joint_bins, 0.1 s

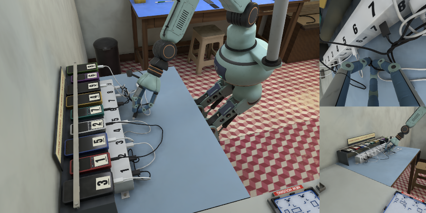R joints -30 35 96 20 0 157, 567 357 36, 53 37 -76, -67 -37 -65, 4, tips 0 -15 148, 6 4 146, -5 6 145. Torso joints 203. Base. Camera 655 1061 672, -18 -73 -66, -97 25 0

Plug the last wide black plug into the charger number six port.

129 129 123 118 140 126 0 128 128 127 128 128 128 128 127 128 128 128 128 128
